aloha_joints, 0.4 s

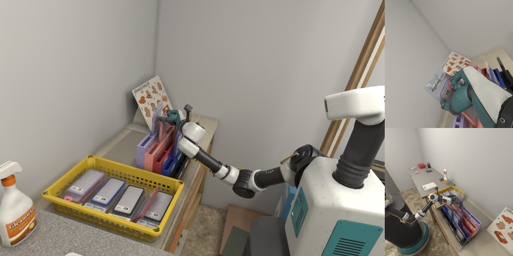R joints 27 30 97 -30 -59 128, 595 -508 1143, 97 -14 -20, -13 -99 9, 39, tips 16 21 123, 21 42 63, 5 107 126, -10 38 59, -21 38 54. Torso joints 341. Base. Camera 339 554 1650, 9 -89 -45, -98 -16 13
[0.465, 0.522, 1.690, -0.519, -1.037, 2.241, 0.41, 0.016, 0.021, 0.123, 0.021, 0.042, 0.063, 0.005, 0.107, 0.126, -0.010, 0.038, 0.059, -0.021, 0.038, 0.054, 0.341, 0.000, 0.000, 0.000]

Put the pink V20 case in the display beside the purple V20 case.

[0.468, 0.522, 1.691, -0.515, -1.041, 2.238, 0.41, 0.016, 0.015, 0.123, 0.021, 0.043, 0.063, 0.004, 0.114, 0.124, -0.010, 0.038, 0.059, -0.021, 0.037, 0.054, 0.341, 0.000, 0.000, 0.000]
